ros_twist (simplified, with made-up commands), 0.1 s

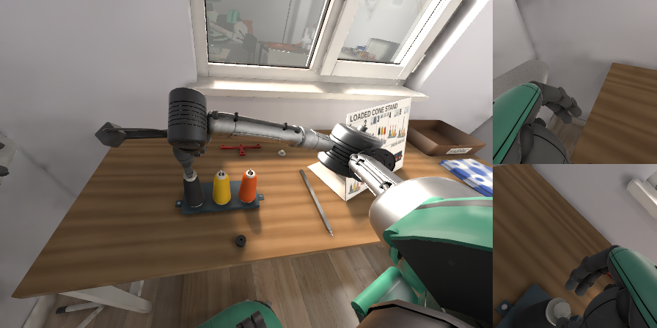R 487 -69 163, 3 1 -100, 99 -14 3, 33, tips 15 21 124, 23 68 125, 6 70 125, -10 41 61, -22 40 54. L 522 224 257, 21 -43 -88, -91 -41 -1, 58, tips 15 -10 125, 24 -83 126, 6 -83 126, -10 -40 66, -22 -40 59. Base. Head -28 34. Camera 165 -41 474, 61 -38 -69, -45 -89 9

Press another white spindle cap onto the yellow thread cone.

right_twist: {linear: {x: 0.054, y: -0.162, z: 0.024}, angular: {x: 0.00, y: 0.00, z: 0.00}}
right_gripper: {position: 0.033}
right_thumb: {thumb_x: 0.000, thumb_y: 0.011, thumb_z: -0.006}
right_index: {index_x: 0.000, index_y: 0.000, index_z: 0.000}
right_middle: {middle_x: 0.000, middle_y: 0.000, middle_z: 0.000}
right_ring: {ring_x: 0.000, ring_y: 0.000, ring_z: 0.000}
right_little: {little_x: -0.008, little_y: 0.010, little_z: -0.007}
left_twist: {linear: {x: 0.000, y: 0.000, z: 0.000}, angular: {x: 0.00, y: 0.00, z: 0.00}}
left_gripper: {position: 0.058}
left_thumb: {thumb_x: 0.000, thumb_y: 0.000, thumb_z: 0.000}
left_index: {index_x: 0.000, index_y: 0.000, index_z: 0.000}
left_middle: {middle_x: 0.000, middle_y: 0.000, middle_z: 0.000}
left_ring: {ring_x: 0.000, ring_y: 0.000, ring_z: 0.000}
left_little: {little_x: 0.000, little_y: 0.000, little_z: 0.000}
cmd_vel: {linear: {x: 0.000, y: 0.000}, angular: {z: 0.00}}
head: {pan: 0.00, tilt: 0.00}
